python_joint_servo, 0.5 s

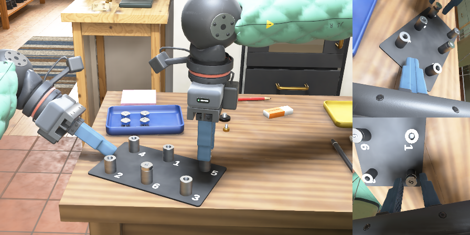R joints 90 55 -89 119 -90 90 -150, 664 -224 865, 0 0 -100, 57 -82 0, 29. L joints 68 10 -63 65 116 -102 -66, 803 -128 838, -66 -48 -58, -71 64 28, 0. Torso joints 521. Camera 234 258 1227, 65 -62 -43, -69 -73 1
right.servo_j([1.563, 0.952, -1.562, 2.078, -1.573, 1.573, -2.621])
right.gripper.move(0.029)
left.servo_j([1.192, 0.179, -1.095, 1.134, 2.021, -1.778, -1.146])
left.gripper.move(0.000)
torso.move(0.521)

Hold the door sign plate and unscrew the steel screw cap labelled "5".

right.servo_j([1.567, 0.951, -1.567, 2.076, -1.570, 1.573, -1.605])
left.servo_j([1.191, 0.180, -1.099, 1.135, 2.015, -1.777, -1.145])
